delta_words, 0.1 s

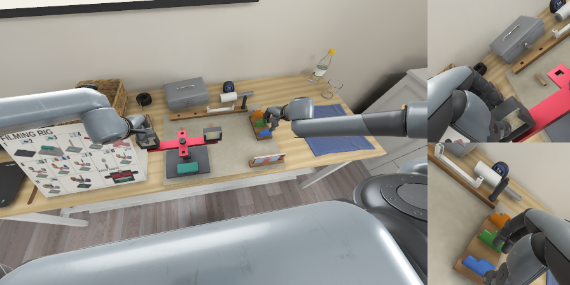R 263 595 465, 0 100 -6, -16 6 98, 38, tips 17 19 124, 26 74 124, 6 74 125, -13 40 66. L -252 492 329, 2 100 -1, 16 -1 -99, 15, tips 17 -29 123, 25 -60 125, 6 -61 124, -14 -43 56. Base. Head -10 58. Camera 704, 0 85 53, 100 0 0

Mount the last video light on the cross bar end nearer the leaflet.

R right 0t500500500i500500500m500499500r500500499 L down 2 near 1 close 15t506463483i498521491m500518491r500500500 B500500500 E500499
